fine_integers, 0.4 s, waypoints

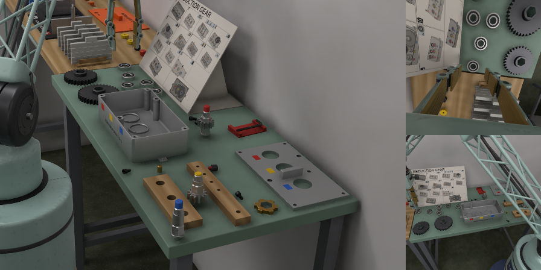R 733 -521 101, 0 0 -100, 0 100 0, 69. Base. Camera -1310 152 869, 80 -39 -46, -41 -91 5
73306,-52121,10142,69,-31416,-3,6939,0,0,0

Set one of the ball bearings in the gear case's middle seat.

73458,-52184,4181,68,-31429,11,6942,13,2,-1
